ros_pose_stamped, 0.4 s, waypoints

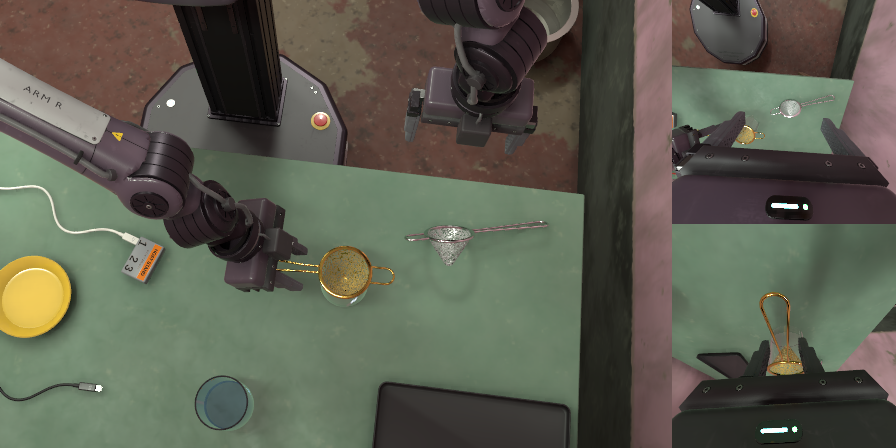R 442 229 916, 3 49 -87, -100 -1 -4, 41. L 297 419 1089, 0 0 -100, 1 100 0, 110. Camera 661 308 1891, -28 -3 -96, -12 99 1
right_pose: {position: {x: 0.4424, y: 0.2294, z: 0.9160}, orientation: {x: -0.690, y: 0.678, z: 0.166, w: 0.194}}
right_gripper: {position: 0.0405}
left_pose: {position: {x: 0.2967, y: 0.4187, z: 1.0886}, orientation: {x: -0.006, y: -1.000, z: 0.001, w: 0.002}}
left_gripper: {position: 0.1100}

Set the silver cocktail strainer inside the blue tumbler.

right_pose: {position: {x: 0.4417, y: 0.2136, z: 0.9574}, orientation: {x: -0.690, y: 0.677, z: 0.165, w: 0.195}}
left_pose: {position: {x: 0.3179, y: 0.4571, z: 1.0390}, orientation: {x: -0.203, y: -0.978, z: 0.036, w: 0.016}}
left_gripper: {position: 0.0700}
